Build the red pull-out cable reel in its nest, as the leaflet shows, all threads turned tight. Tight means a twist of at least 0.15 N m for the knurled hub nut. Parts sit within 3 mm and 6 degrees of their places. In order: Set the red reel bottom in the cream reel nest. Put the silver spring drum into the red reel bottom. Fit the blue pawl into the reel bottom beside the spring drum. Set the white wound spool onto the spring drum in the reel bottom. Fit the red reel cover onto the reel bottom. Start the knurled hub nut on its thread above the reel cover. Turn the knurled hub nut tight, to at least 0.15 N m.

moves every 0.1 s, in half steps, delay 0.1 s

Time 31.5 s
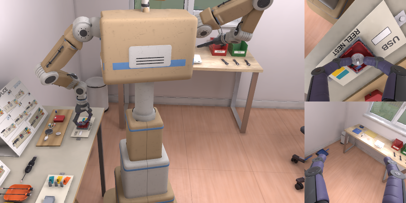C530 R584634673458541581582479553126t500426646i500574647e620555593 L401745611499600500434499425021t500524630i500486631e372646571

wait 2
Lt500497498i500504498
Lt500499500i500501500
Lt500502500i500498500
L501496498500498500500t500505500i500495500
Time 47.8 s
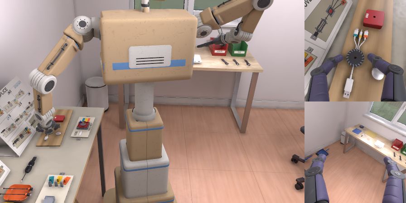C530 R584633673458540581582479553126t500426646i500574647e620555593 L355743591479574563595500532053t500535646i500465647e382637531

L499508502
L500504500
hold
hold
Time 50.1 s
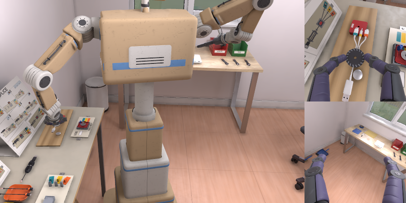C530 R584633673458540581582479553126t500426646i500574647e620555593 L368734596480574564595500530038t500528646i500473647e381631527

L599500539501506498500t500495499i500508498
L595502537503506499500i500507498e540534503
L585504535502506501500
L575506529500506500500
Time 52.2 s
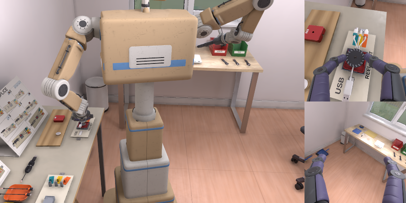C530 R584634673458540581582479553126t500426646i500574647e620555593 L400735609485574565597500523038t500528646i500473646e397643527

L498504499
L498504499
L500506500
L500508500
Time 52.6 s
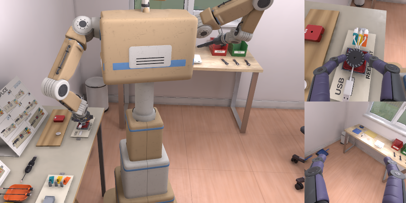C530 R584634673458540581582479553126t500426646i500574647e620555593 L400737609485574565597500522038t500528646i500473646e396643528

L500510500
L498510499
L497510501
L497510501
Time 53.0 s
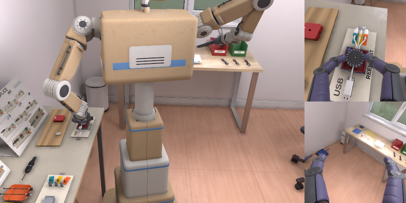C530 R584634673458540581582479553126t500426646i500574647e620555593 L400739608485574566597500522038t500528646i500473646e397644529

L500510500
L500510500
L500508500
hold
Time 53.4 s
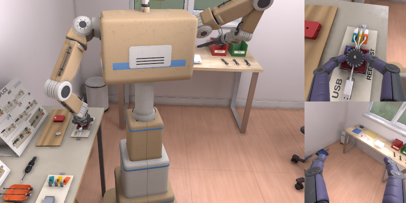C530 R584634673458540581582479553126t500426646i500574647e620555593 L400741609485574565597500522038t500528646i500473646e398646530

hold
L498500499
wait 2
Lt500498499i500503499
L498500499501498498500t500499500i500500501
Lt500502500i500498500
L497496501t500504500i500496500
L497482501t500512500i500489500
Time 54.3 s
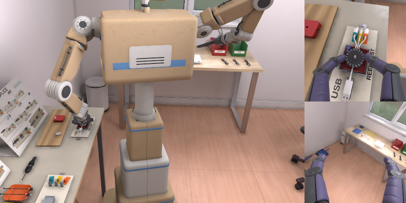C530 R584634673458540581582479553126t500426646i500574647e620555593 L400741609485574566597499523040t500528646i500471647e399646530

L497466503500498500500t500514500i500486500
L487460506500488500500t500510500i500490500
L473462513500472500500e514498491
L455476523500448500500e545522507
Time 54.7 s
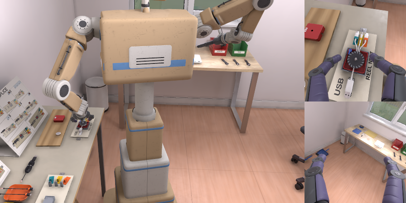C530 R584634673458540581582479553126t500426646i500574647e620555593 L399736609483574565596499526066t500542646i500459647e398643528

L439490534499430502500e573546528
L426496542499420502500e586562555
L419500543499414502500e588570584
L416504544500414500500e578570614
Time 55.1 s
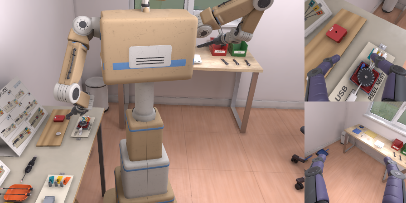C530 R584634673458540581582479553126t500426646i500574647e620555593 L386733615456574551575499566068t500542646i500458647e410651533

L416510544500414500500e564564645
L424518541498418499500e542548662
L434524537498426499500e523528668
L453522527498444499500e509510637
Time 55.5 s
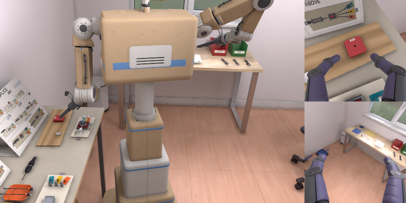C530 R584634673458540581583479553126t500426646i500574647e620555593 L369735623435574518526499597068t500542646i500458647e422663559

L473514515498466499500e500500588
L486504508500482500500
hold
hold
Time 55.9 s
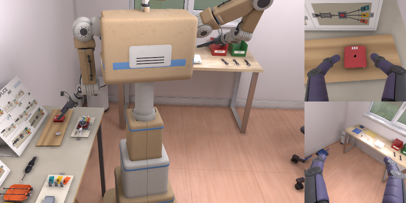C530 R584634674458541581582480553126t500426646i500574647e620555593 L362739626433575498497500600068t500542646i500458647e422665579

L499500497
hold
L496504499
L494510498
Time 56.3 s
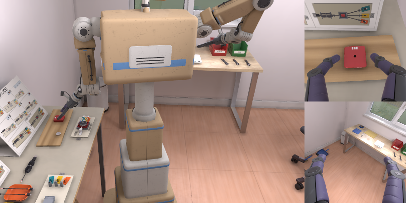C530 R584634673458540581582480553126t500426646i500574647e620555593 L362739626433574498496500600068t500542646i500458647e422665580

L491516496
L489520496498500499500
L490520498
L494516498
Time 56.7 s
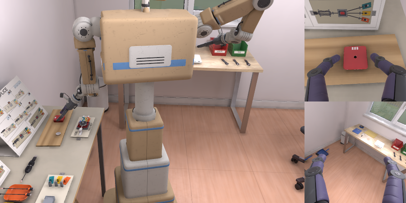C530 R584634673458540581582480553126t500426646i500574647e620555593 L361742626433574497496500600068t500542646i500458647e422664581

L497512497
L498506499
L498502499
hold
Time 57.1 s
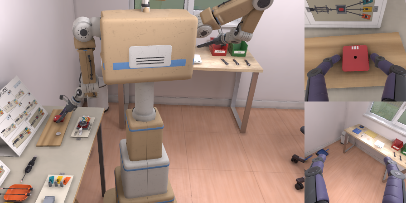C530 R584634673458541581582480553126t500426646i500574647e620555593 L360745626433574497496501600068t500542646i500458647e421664583

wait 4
L499498497
hold
hold
L499498497
hold
hold
Lt500495500i500505500
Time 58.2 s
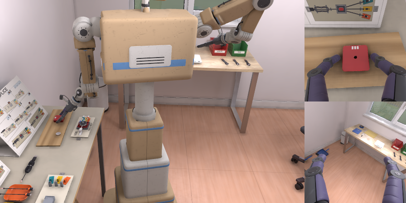C530 R584634673458541581582480553126t500426646i500574647e620555593 L360745626433575497496501600068t500542646i500458647e421664583

hold
Lt500495500i500505500
Lt500495500i500505500
Lt500495500i500505500
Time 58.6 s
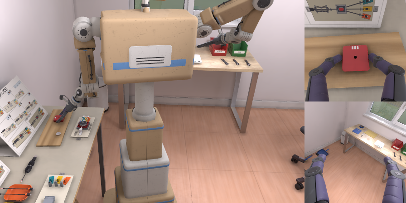C530 R584634673458541581582480553126t500426646i500574647e620555593 L360745626433575497496501600058t500537646i500463647e421664583

Lt500495500i500505500
Lt500497499i500505499
Lt500492498i500513497
Lt500487497i500521495
Lt500486497
L501490498500502500500t500485497i500521496
L501474496500504500500
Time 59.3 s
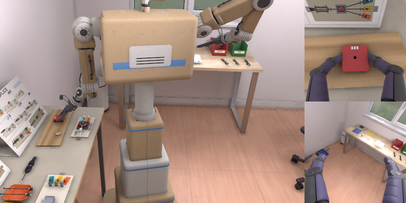C530 R584634673458541581582480553126t500426646i500574647e620555593 L360745626433575497496500600053t500535646i500465646e421664583

L510456491500516500500
L524446482499534502500t500486497e499500399
L543452472501558503500
L561472464502578501500
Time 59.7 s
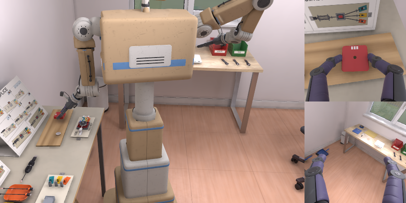C530 R584634674458541581582480553126t500426646i500574647e620555593 L363737625433574505509501600052t500534646i500465646e422665571

L574488458500592500500
L581496457500596500500e427430351
L583500457500598500500e405422386
L583504457501598498500e396422421
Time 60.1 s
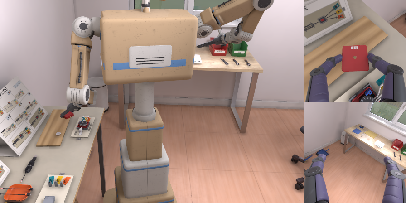C530 R584634673458540581582480553126t500426646i500574647e620555593 L377733618447574542563502578052t500534646i500465646e414656539

L576506459500594496500
L568508464500586496500
L552508471501572498500
L536506480501552498500
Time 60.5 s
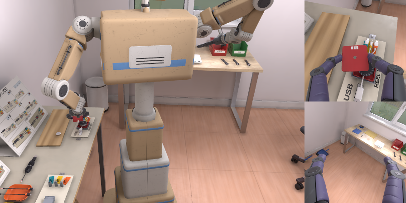C530 R584634673458540581582479553126t500426646i500574647e620555593 L394734611483574565597501523052t500534646i500465646e394642528

L517502489499530497500
L506500496
L501500498
hold
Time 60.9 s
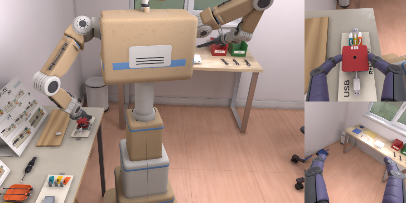C530 R584634673458540581582479553126t500426646i500574647e620555593 L400735608501574567600501498052t500534646i500465646e387638529

hold
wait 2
L499500504
hold
hold
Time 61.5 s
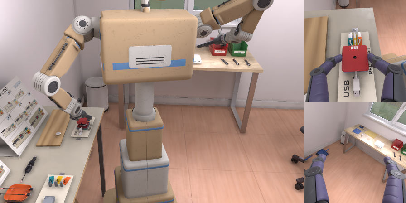C530 R584634673458540581582479553126t500426646i500574647e620555593 L400735608501574567600500498052t500534646i500465646e387639529

hold
L499500502
L499504502500502500500
L500508500
L500510500
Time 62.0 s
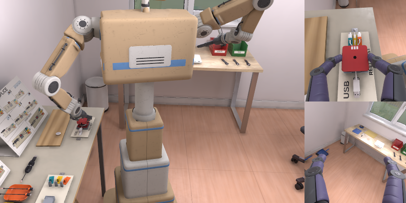C530 R584634673458540581582479553126t500426646i500574647e620555593 L400736609501574567600500497052t500534646i500465646e387639530

L500510500
L500510500
L500508500
L500506500
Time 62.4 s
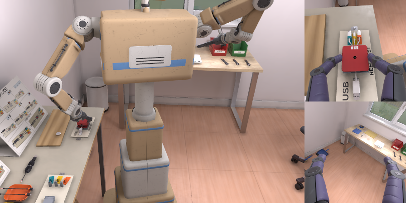C530 R584634673458540581582479553126t500426646i500574647e620555593 L400738609502574567600500497052t500534646i500465646e388640531

L500504500
L498504499
L498504499
L498504499
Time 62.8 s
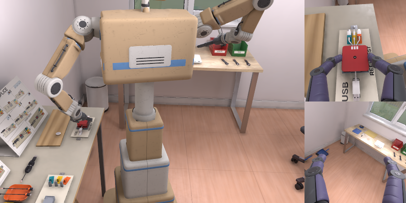C530 R584634673458540581582479553126t500426646i500574647e620555593 L400739609502574567600500497052t500534646i500465646e388641531

L499504502
L499508502
L500508500
L498506499
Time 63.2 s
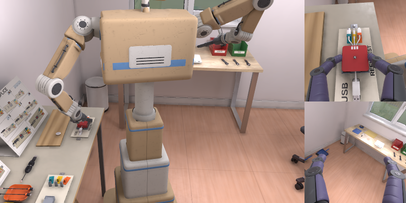C530 R584634673458540581582479553126t500426646i500574647e620555593 L400741609502574567600500497052t500534646i500465646e389642532

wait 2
Lt500489498i500516497
Lt500496499i500506499
Lt500501500i500499500
L498496499t500503500i500497500
L500482500t500505500i500495500
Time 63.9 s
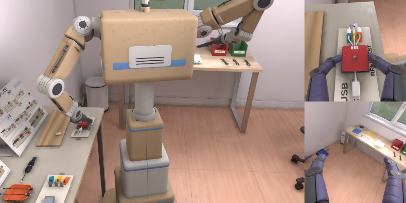C530 R584634673458540581582479553126t500426646i500574647e620555593 L400742609502574567600500497055t500536646i500464646e389643532

L499468502t500507500i500493500
L499462502i500495500
L498466499t500503500i500498500
L498478499
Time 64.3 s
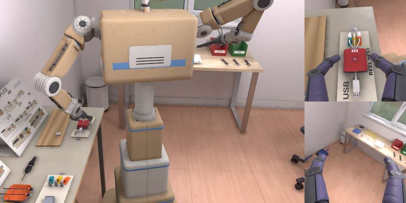C530 R584634673458540581582479553126t500426646i500574647e620555593 L400735609502575567600500497068t500542646i500458646e387640530

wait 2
L500498500
hold
Lt500505501i500495501
Lt500515503i500485503
Lt500525501i500475501
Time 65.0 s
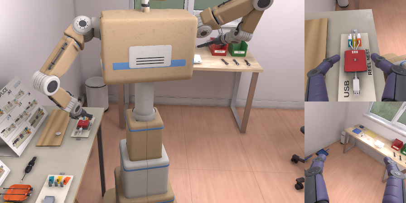C530 R584634673458540581582479553126t500426646i500574647e620555593 L400734609502575567600500497070t500544646i500457647e386638529

Lt500523500i500474499
Lt500517498i500482498
Li500491498
Lt500504499
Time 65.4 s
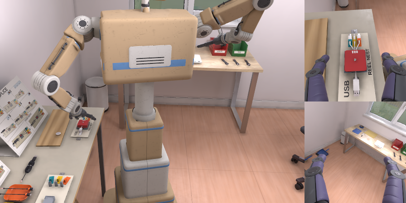C530 R584634673458540581582479553126t500426646i500574647e620555593 L400734609502575567600500497125t500571647i500429648e386638529

hold
L496498499t500495500i500505500
L488498493494500500500t500488500i500512500e483492506
L475498486485500500500t500488500i500512500e467482508
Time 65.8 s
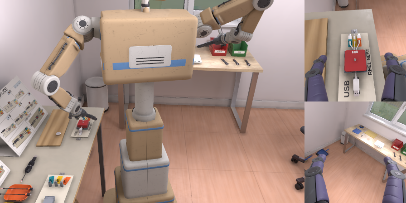C530 R584634673458540581582479553126t500426646i500574647e620555593 L400734609502574567600500497126t500574646i500428647e386638529

L454498474468500500500t500490499i500511499
L434498459455500500500t500493499i500511499
L417504448444500500500t500495500i500511500
L406514444439500502500t500495500i500512500
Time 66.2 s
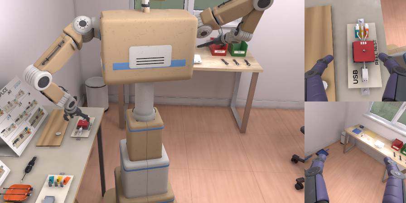C530 R584634673458540581582479553126t500426646i500574647e620555593 L392734603502586551600500497099t500559646i500443646e376631532

L405526446441500503500t500494500i500513496
L418534453445498502500t500492500i500512492
L441530464457498500500t500492500i500514485
L466518478472500500500t500492499i500512488
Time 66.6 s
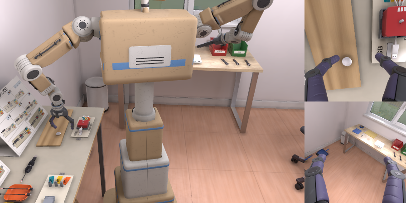C530 R584633673458540581582479553126t500426646i500574647e620555593 L373739591500599513600500498076t500552646i500459643e364628545

L485510488t500492495i500510492
Lt500491492i500503497
Lt500491489i500503499
Lt500488488
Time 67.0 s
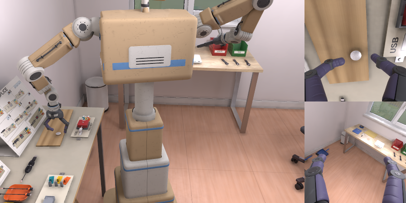C530 R584634673458541581582479553126t500426646i500574647e620555593 L369742587500600501600500498053t500541642i500472631e364631549

Lt500490492
Lt500495499i500502499
Lt500502505i500507498
L503498499t500503501i500501500
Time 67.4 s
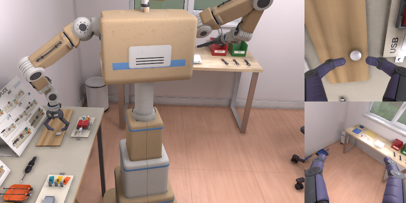C530 R584634673458540581582479553126t500426646i500574647e620555593 L369742587500600501600500498039t500529631i500473631e364631549

Lt500499497i500499501
L501498498i500497501
hold
Lt500498499i500500499
L500502500i500499500
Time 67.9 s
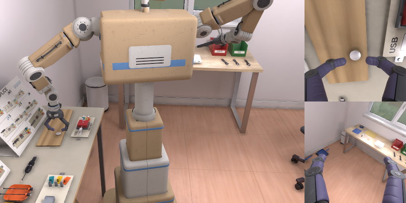C530 R584633673458540581582479553126t500426646i500574647e620555593 L369742587500600501600500498038t500529631i500474631e364631549

L500506500t500498500
L500512500t500499500
L501518498497500501500
L501522496
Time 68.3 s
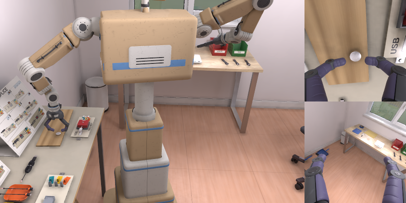C530 R584633673458540581582479553126t500426646i500574647e620555593 L369744587500600501600500498037t500527630i500473630e365632549

L501518498
L500514500
L500508500
L500504500500498500500
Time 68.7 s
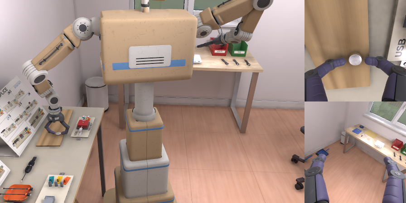C530 R584634673458540581582479553126t500426646i500574647e620555593 L369748587500600500600500498037t500527630i500473630e367636551

hold
hold
hold
Lt500495500i500505500
hold
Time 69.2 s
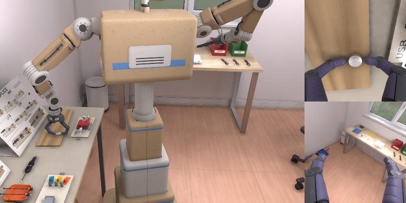C530 R584634673458540581582479553126t500426646i500574647e620555593 L369749587500600500600500498037t500527630i500473630e368636551

Li500505500
Lt500497500i500505500
Li500505500
Lt500498500i500505500
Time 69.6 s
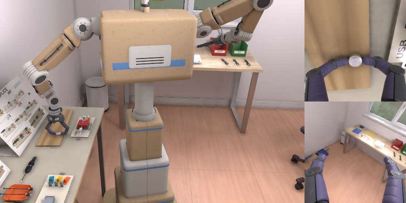C530 R584634673458540581582479553126t500426646i500574647e620555593 L369749587500600500600500498026t500522630i500479631e368636551

Lt500501499i500502499
Lt500498498i500505497
Lt500495497i500510495
Lt500493497i500510495
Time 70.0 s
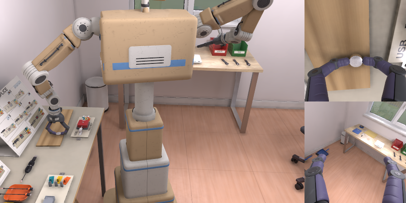C530 R584634673458540581582479553126t500426646i500574647e620555593 L369749587500600499600500498023t500522630i500482630e368636551

L503490499t500492497i500511496
L504472501t500492497
L512456509t500492497
L527446519i500512495
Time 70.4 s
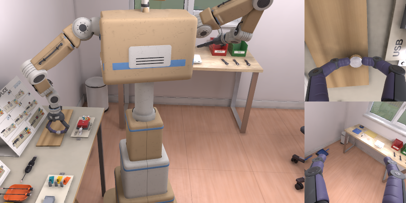C530 R584633673458540581582479553126t500426646i500574647e620555593 L369745588500600500600500498021t500520630i500483630e367635550

L548452532e490490509
L564472544
L579490557
L583498558e545564528
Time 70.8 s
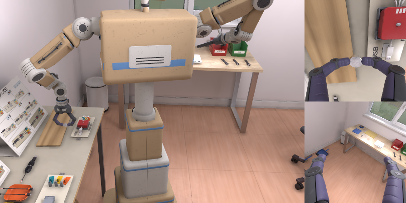C530 R584633673458540581582479553126t500426646i500574647e620555593 L380738595500600500600500498021t500520630i500483630e365633552

L579502557e560570523
L574504553e570570519
L558504540e561556515
L539502526e543536510
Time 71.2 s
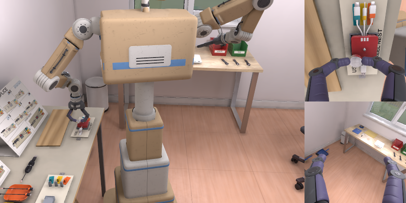C530 R584634673458541581582479553126t500426646i500574647e620555593 L396738607500600500600500498021t500520630i500483630e377647557

L520500514e524518505
L507500505e509506499
Le501502496
hold
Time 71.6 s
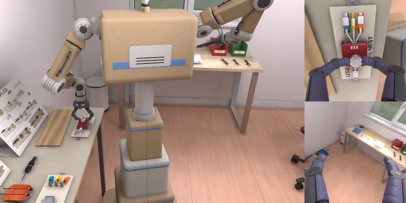C530 R584634673458541581582479553126t500426646i500574647e620555593 L400739610500600500600500498021t500520630i500483630e383652559

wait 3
L499498497
hold
L499498497
hold
hold
L498500499
L495504502e507506498
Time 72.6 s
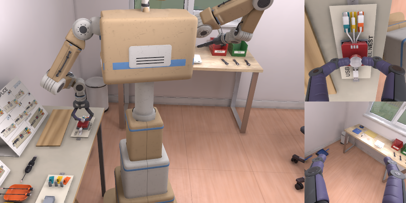C530 R584634673458540581582479553126t500426646i500574647e620555593 L400739609500600499600500498021t500520630i500483630e383652559

L496506505e511508498
L499504502e514508497
L500502500e512506496
L499504497e511506494
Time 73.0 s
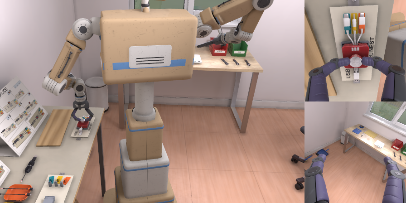C530 R584634673458541581582479553126t500426646i500574647e620555593 L400740610500600499600500498021t500520630i500483630e385653558

L499504497e511506494
L499504497e513504494
Le510504495
L498498499
